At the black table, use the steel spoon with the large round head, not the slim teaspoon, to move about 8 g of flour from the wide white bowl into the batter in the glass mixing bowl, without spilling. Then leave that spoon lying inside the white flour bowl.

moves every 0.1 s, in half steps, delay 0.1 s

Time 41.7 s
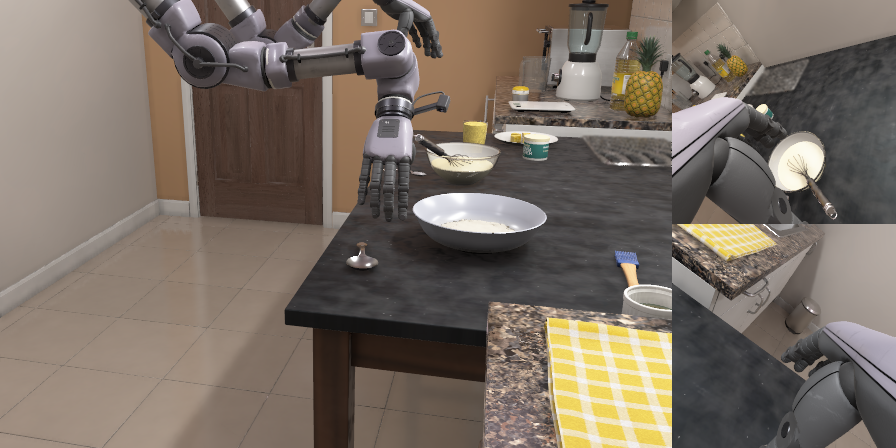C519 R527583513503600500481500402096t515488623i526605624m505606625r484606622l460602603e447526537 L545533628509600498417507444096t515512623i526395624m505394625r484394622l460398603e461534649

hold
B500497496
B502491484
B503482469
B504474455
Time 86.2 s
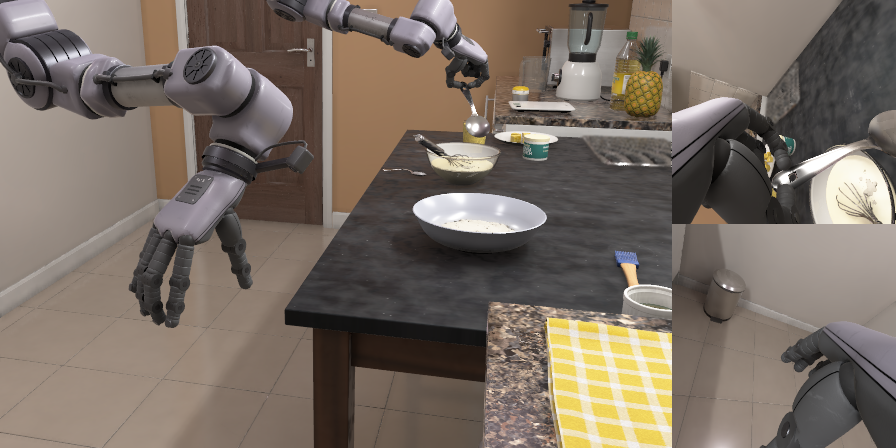C519 R465583421503600498438500422096t515488623i526605624m505606625r484606622l460602603e405526480 L576553642497589546404511473006t514471609i522444610m505456567r488459560l473462554e477504644

L481512406484490498500
L482518408486488497500
L482524408486488497500
L482532408484490498500
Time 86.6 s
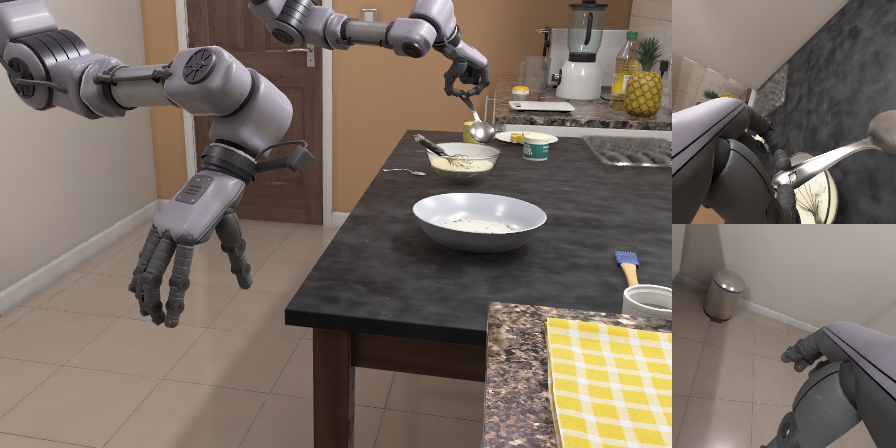C519 R465583421503600498438500422096t515488623i526605624m505606625r484606622l460602603e405526480 L572555622495593535407509464006t514471609i522444610m505456567r488459560l473462554e476516632

L482536408484490498500
L483542409486488497500
L481546410486488497500
L481550415486490497500
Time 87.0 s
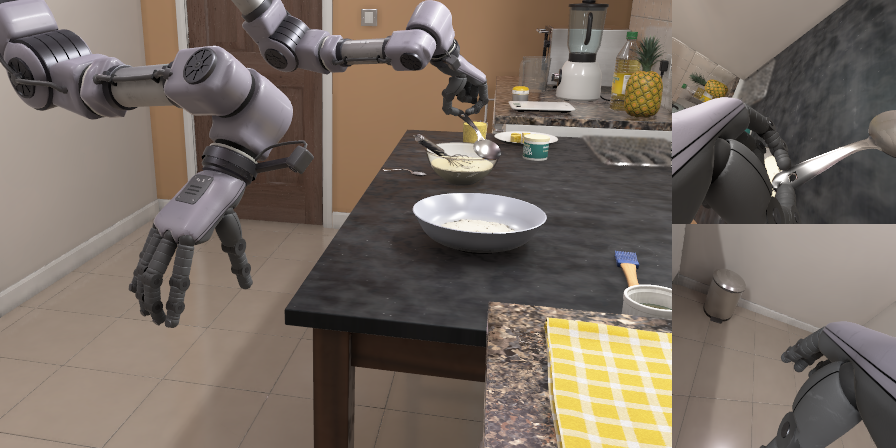C519 R465583421503600498438500422096t515488623i526605624m505606625r484606622l460602603e405526480 L568563601495597524411506455006t514471609i522444610m505456567r488459560l473462554e474528614

L483554416486492497500
L484556422486492497500
L484558428486492497500
L486560443488492497500
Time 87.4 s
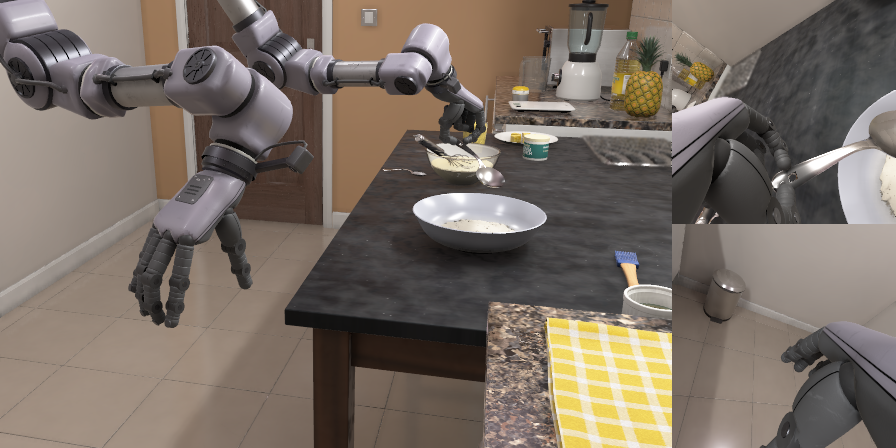C519 R465583421503600498438500422096t515488623i526605624m505606625r484606622l460602603e405526480 L564575582495599513414502448006t514471609i522444610m505456567r488459560l473462554e470535598

L486562458489494496500
L487562480489496496500
L488560497489498496500
L492556506492500497500
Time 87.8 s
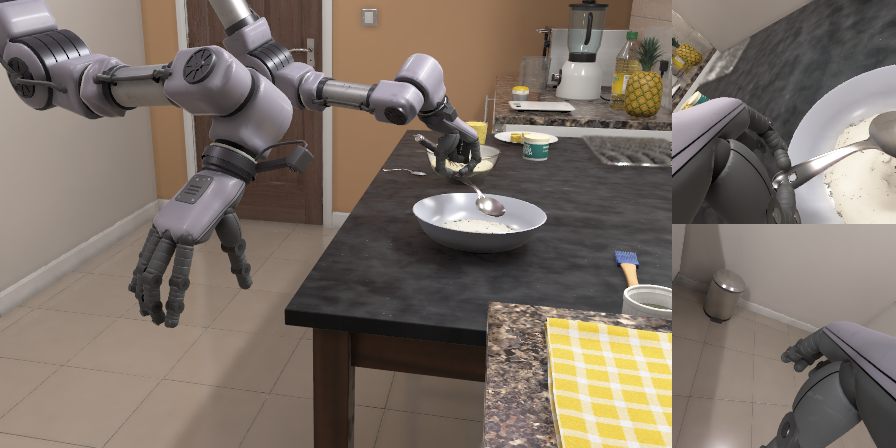C519 R465583421503600498438500422096t515488623i526605624m505606625r484606622l460602603e405526480 L561588572497600504417500444006t514471609i522444610m505456567r488459560l473462554e466538590

L492550508494500496500
L494538507
L496530506497500497500
L500520504
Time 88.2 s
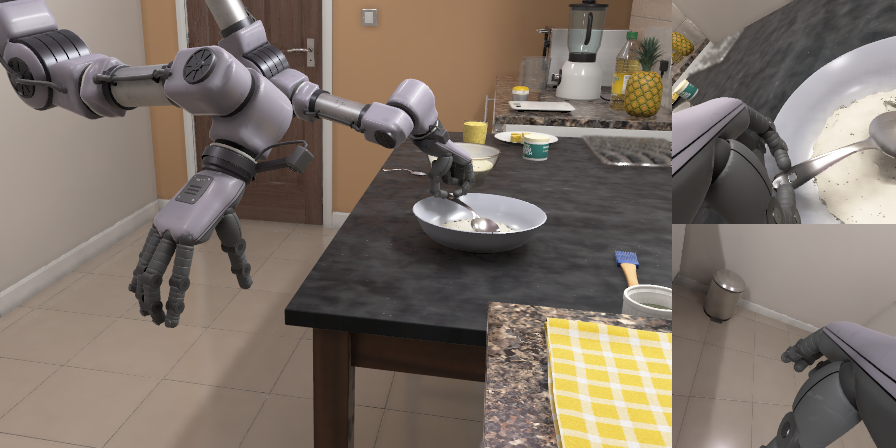C519 R465583421503600498438500422096t515488623i526605624m505606625r484606622l460602603e405526480 L559599573499600500417499444006t514471609i522444610m505456567r488459560l473462554e463539591

L499512503
hold
hold
L501500502
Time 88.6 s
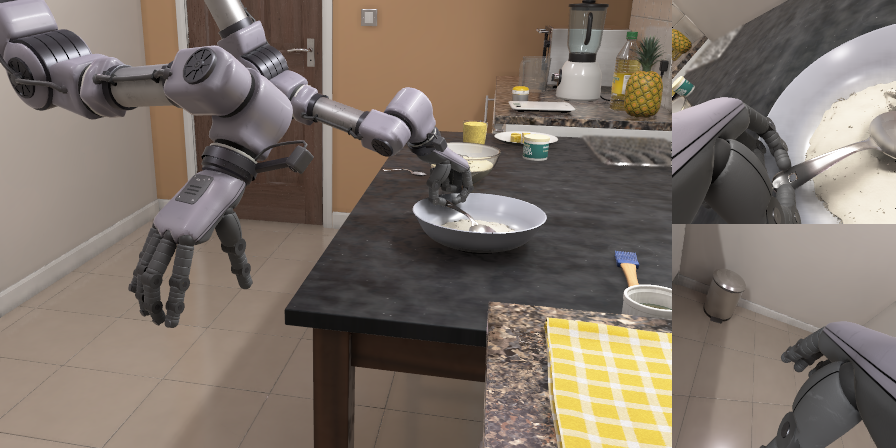C519 R465583421503600498438500422096t515488623i526605624m505606625r484606622l460602603e405526480 L559602573500600499417499444006t514471609i522444610m505456567r488459560l473462554e463539591

hold
hold
hold
Lt501495499i500504498
